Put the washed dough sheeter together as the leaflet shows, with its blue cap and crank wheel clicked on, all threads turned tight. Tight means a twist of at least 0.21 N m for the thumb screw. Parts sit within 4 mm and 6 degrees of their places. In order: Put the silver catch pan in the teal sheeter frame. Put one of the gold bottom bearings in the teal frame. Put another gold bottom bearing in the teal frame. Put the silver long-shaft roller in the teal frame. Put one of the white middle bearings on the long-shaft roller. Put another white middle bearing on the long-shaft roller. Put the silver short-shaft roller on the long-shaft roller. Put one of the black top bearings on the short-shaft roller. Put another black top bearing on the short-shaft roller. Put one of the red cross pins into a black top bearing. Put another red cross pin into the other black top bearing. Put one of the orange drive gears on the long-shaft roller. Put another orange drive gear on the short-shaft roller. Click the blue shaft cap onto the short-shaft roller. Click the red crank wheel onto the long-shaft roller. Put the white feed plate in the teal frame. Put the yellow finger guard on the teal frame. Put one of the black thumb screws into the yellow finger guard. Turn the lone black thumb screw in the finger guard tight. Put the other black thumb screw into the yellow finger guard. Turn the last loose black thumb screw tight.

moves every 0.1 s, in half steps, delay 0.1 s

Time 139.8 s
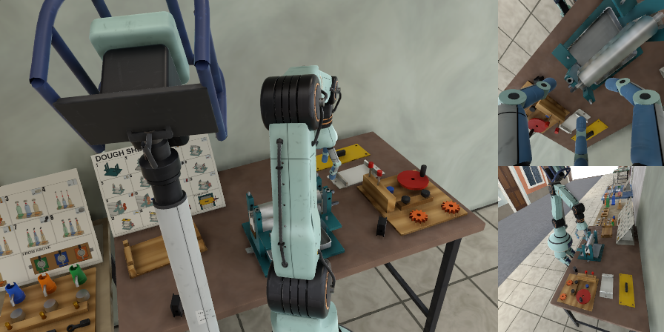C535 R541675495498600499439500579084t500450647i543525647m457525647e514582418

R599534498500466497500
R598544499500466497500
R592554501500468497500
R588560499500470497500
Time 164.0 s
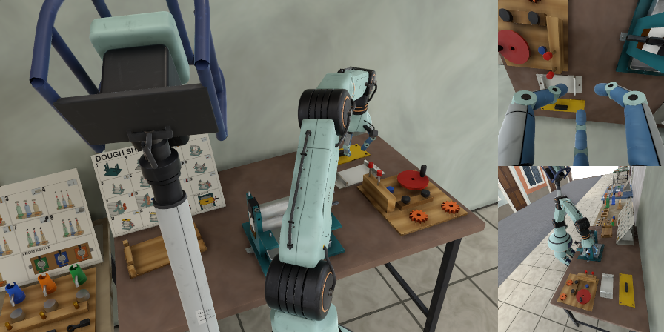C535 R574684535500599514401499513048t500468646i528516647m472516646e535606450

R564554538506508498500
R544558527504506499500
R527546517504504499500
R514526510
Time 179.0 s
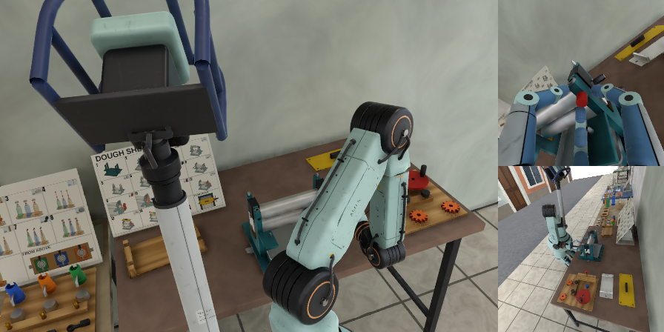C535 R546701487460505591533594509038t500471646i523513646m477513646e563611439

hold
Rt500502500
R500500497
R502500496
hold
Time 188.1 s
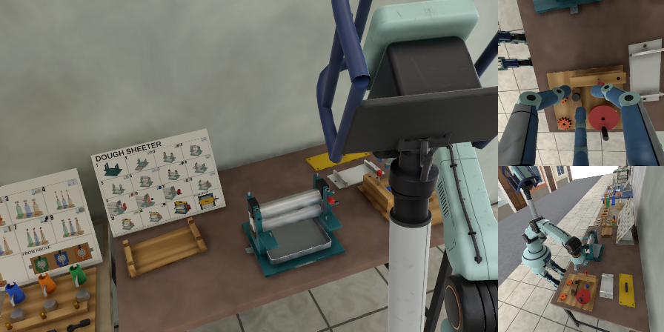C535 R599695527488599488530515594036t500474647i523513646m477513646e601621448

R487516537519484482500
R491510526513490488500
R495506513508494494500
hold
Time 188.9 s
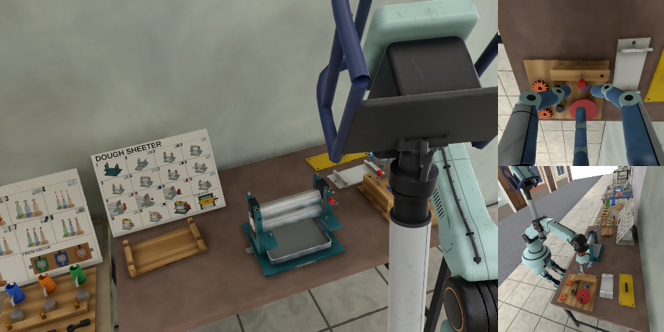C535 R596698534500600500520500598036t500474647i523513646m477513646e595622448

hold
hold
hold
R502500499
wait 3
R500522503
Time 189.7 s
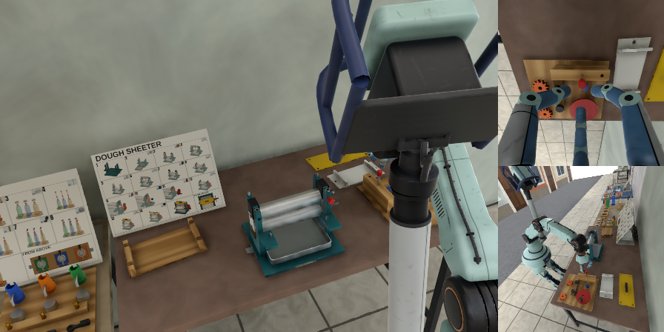C535 R597698534500600500520500598036t500474647i523513646m477513646e595622448

R500544503500502500500
R500550503
R498544501
R500534500
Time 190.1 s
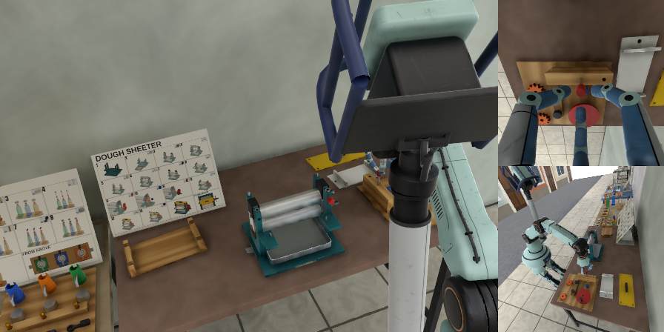C535 R596707535500600500521500598036t500474647i523513646m477513646e595624450

R500522500
R500510500
R500504500
hold
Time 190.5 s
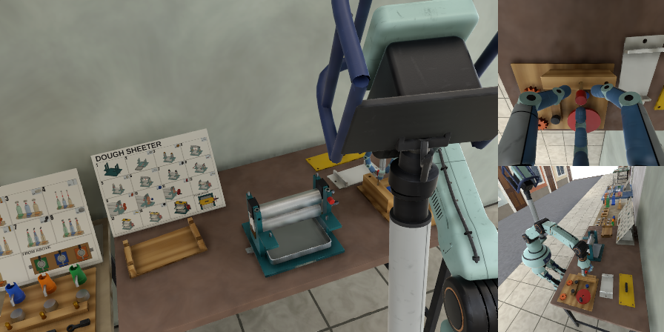C535 R596711535500600500521500598036t500474647i523513646m477513646e595626450

hold
Rt500505500i496498500m503499500
hold
Rt500505500i496498500m503499500
Rt500505500i496498500m503498500
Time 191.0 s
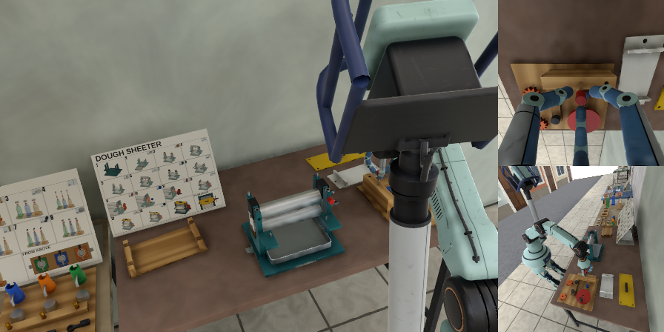C535 R596711535500600500521500598031t500478647i520512646m479512646e595626451

Rt500505500i496498500m503498500
Rt500505500i496498500m503498500
Rt500505500i496498500m503498500
Rt500505500i496498500m503498500
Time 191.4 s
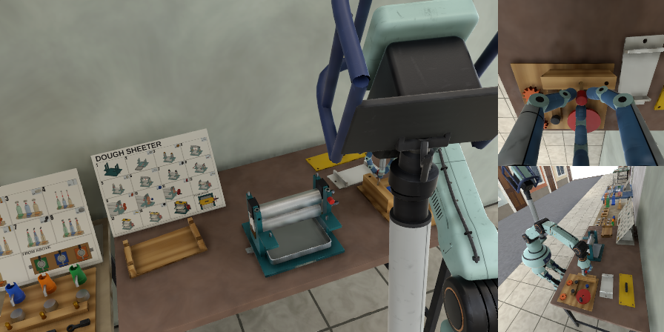C535 R596711535500600500521500598020t500484647i516509646m483510646e595626451

Rt500505500i496498500m503498500
Rt500499500i501500500m503498501
Rm504498500
Rt500503499i498498499m501500500
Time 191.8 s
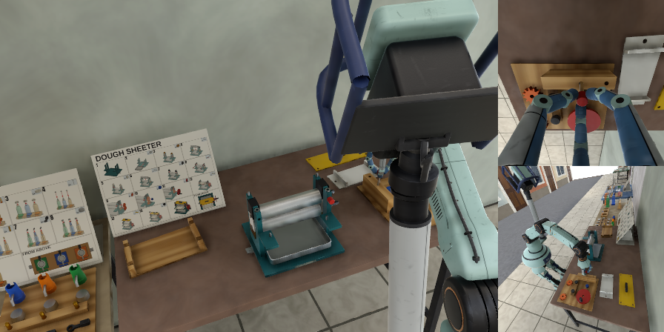C535 R596711535500600500521500598015t500487647i514509647m485508647e595626450

Rt500516493i482489490m515492491
Rt500524486i471483480m526485481
Rt500524485i470483477m527484478
Ri471483478
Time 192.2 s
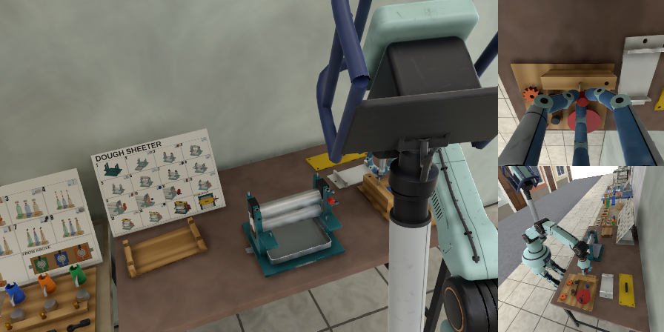C535 R596711535500600500521500598011t500489646i513508646m488507646e595626451

Rt500522486m527485479
hold
Rm527485480
R500496500
R500484500
R500466500
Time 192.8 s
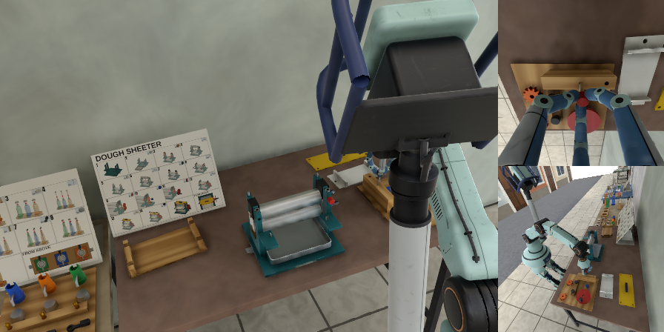C535 R596711535500600500521500598011t500489646i513508646m488507646e595626450

R500444500
R500426497t500524485i469483476m528485478
R499420481497498500500t500523486i470483477m528485479
R495424462495496496500t500522486i471484478m527486480
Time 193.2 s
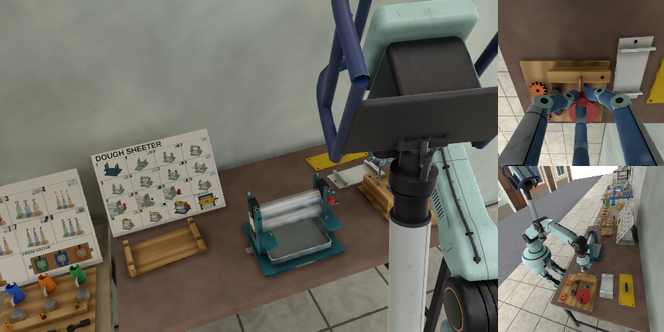C535 R596700534500600501521499598011t500489646i513508646m488507646e595622448

R487450433489490488500
R479478409483484483500t500525484i468482474m530484476
R475498407478480479500t500527481i465480469m533482471
R475510414476478477500t500530478i462478465m536480467
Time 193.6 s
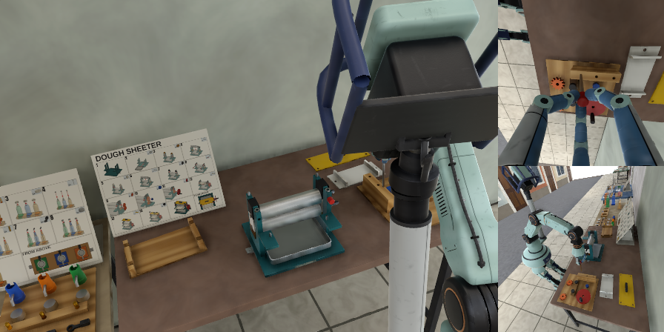C535 R594689521508599494514505599011t500489646i513508646m488507646e592610439

R478516422478478476500
R482516427480478475500t500529479
R483516431480476475500
R483516436480474475500
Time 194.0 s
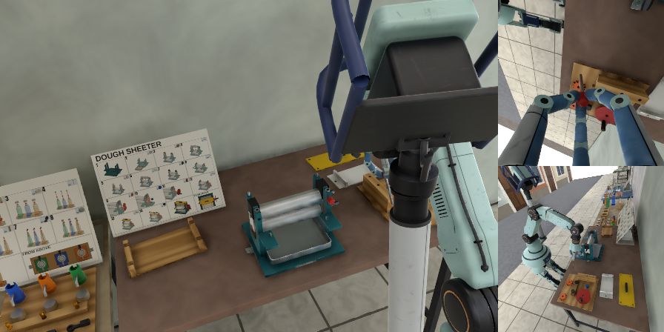C535 R590691503527595482500519598010t500490646i513508646m488507645e585604433

R486514439483474476500
R486510443483476476500
R489508447483476476500t500527482i465480470m533483472
R489508451485474476500t499526483i465481471m533483473
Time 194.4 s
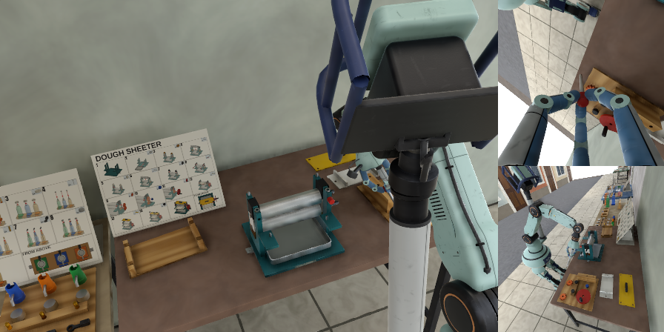C535 R587694489548585477486533593010t500490646i513508646m488507645e579602429

R490506455488474477500t499521487i470484478m527486480
R491502457488472477500
R489500461487472475500
R489500464488472477500t499521487m528487480
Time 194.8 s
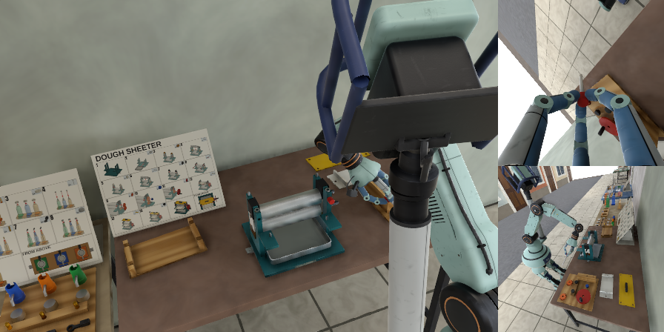C535 R586695479566572481475546585011t500490646i513508646m488507646e574601426

R489500468489472478500
R489496471491472477500
R486496473491472477500
R485496476493470476500
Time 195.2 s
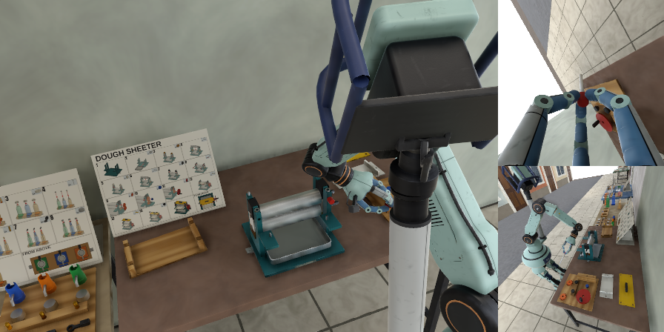C535 R584694473581558492467557575011t500490646i513509646m488507646e568600422

R485494479493470476500
R483494480494470477500
R480494482495470479500
R478494484495470479500
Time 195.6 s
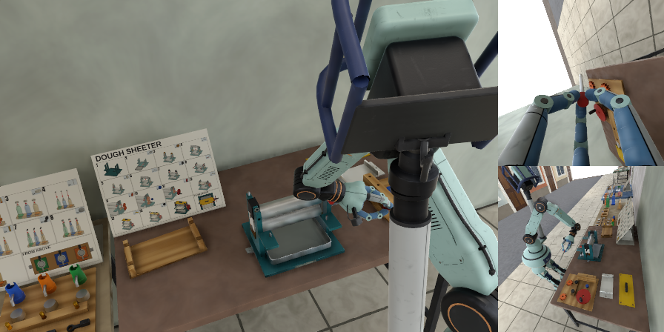C535 R580692468590543509462567563011t500490646i513509646m488507646e562600419

R477494485495468479500
R476496487496470481500
R485496493497482490500
R494498499499494496500
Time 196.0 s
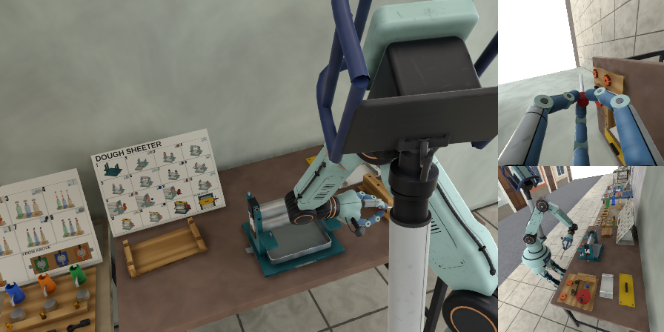C535 R575691466591530529459575552011t500490646i513509646m488507646e557601416

R500500500
hold
R497500500500498500500
R487498495500486493500
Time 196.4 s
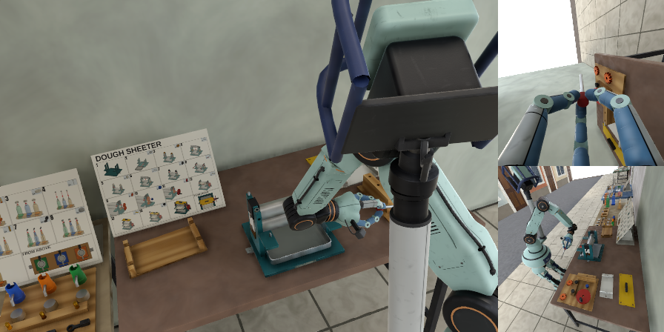C535 R575691465591528531459576550011t500490646i513509646m488507646e556601415

R476496490497474485500
R466494487497468482500t499521488i470484477m529488480
R465494488499466481500t499521488
R462496488499466481500t499521487
